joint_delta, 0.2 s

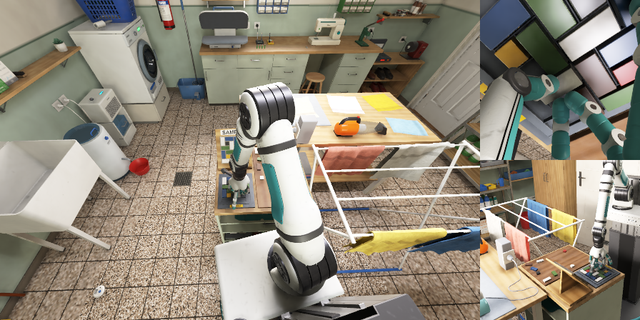R joints -8 39 123 0 18 110, 471 61 37, 0 0 -100, -20 -98 0, 11, tips 0 -15 146, 92 -30 143, 7 11 145, -6 11 145, -93 -30 143. Torso joints 805. Base. Camera 16 169 885, 61 -15 -78, -24 -97 0

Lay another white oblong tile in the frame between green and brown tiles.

R501491503501506498521t500490500i516495490m508510501r492510502l485495490 B500500500
